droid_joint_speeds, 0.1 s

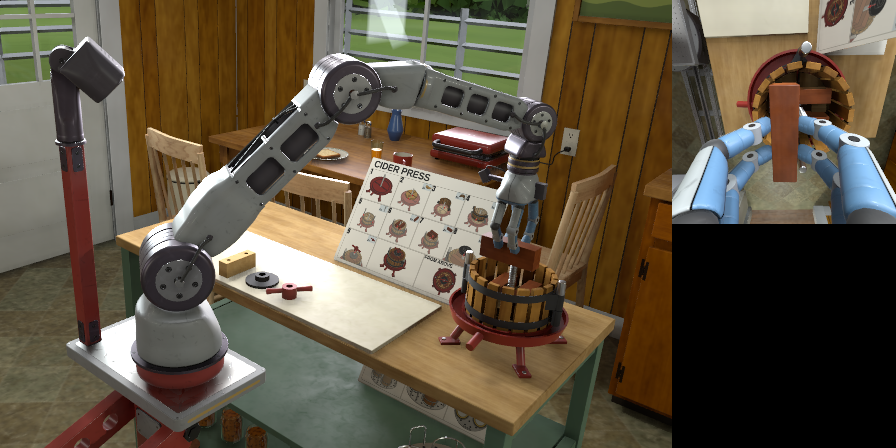R joints 34 38 67 0 75 -34, 847 -371 247, -1 0 -100, 100 0 -1, 25, tips 18 -19 147, 18 21 146, -18 21 146, -18 -20 146. Torso joints 371. Base. Camera -370 -894 759, 73 59 -36, 64 -77 4

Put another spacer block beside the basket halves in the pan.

[-0.01, 0.04, 0.02, -0.04, -0.07, -0.02, 0.92, 0.000, 0.000, 0.000, 0.000, 0.000, 0.000, 0.000, 0.000, 0.000, 0.000, 0.000, 0.000, 0.000, 0.000, 0.000, 0.00]
